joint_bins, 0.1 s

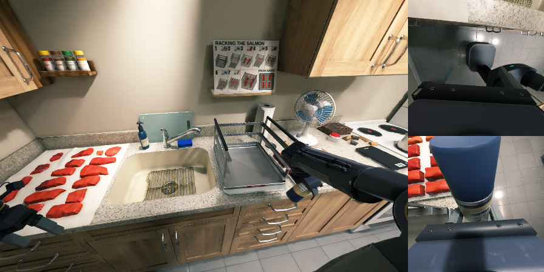R joints 24 5 8 104 -60 68 99, 365 -499 329, -2 -57 -82, -100 5 0, 53. L joints 80 6 41 89 -4 87 -39, 311 447 337, 0 -34 -94, 0 -94 34, 110. Torso joints 503. Base. Head -8 32. Camera 60 -13 808, 84 -12 -53, -14 -99 0

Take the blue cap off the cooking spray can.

125 126 130 132 125 129 128 99 128 128 128 128 128 128 128 255 128 128 128 128 128 128
